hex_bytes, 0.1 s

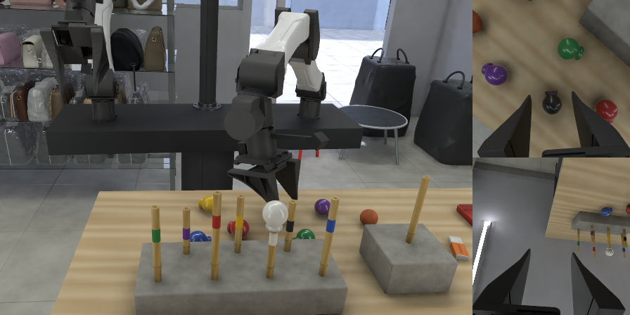R -295 223 783, 13 60 -79, 99 0 17, 58. L 116 395 688, 18 97 -14, -63 1 -77, 58. Camera 1252, 2 41 91, 100 -5 0

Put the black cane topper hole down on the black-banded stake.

8008008008008008003897BE80E84E80F7F881C3A1
